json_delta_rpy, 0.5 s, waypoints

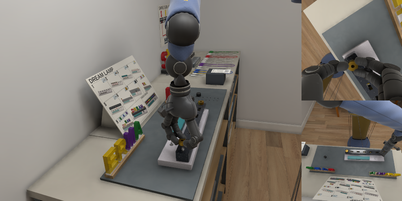R 555 204 954, -1 0 -100, 83 -56 -1, 13, tips 0 -19 157, 15 17 159, -15 16 159. Base. Camera 373 836 1392, 37 -84 -39, -92 -37 -9

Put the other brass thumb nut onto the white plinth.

{"arm": {"position": {"x": -2.0, "y": -0.2, "z": -13.5}, "rotation": {"roll": -1.0, "pitch": -1.3, "yaw": 0.0}, "grip": 0.00, "thumb": {"thumb_x": 0.0, "thumb_y": 8.8, "thumb_z": -4.3}, "index": {"index_x": 0.0, "index_y": -7.7, "index_z": -3.9}, "middle": {"middle_x": 0.0, "middle_y": -7.7, "middle_z": -4.0}}, "base": {"forward": 0.1, "left": 0.0, "turn_left": 0.0}}
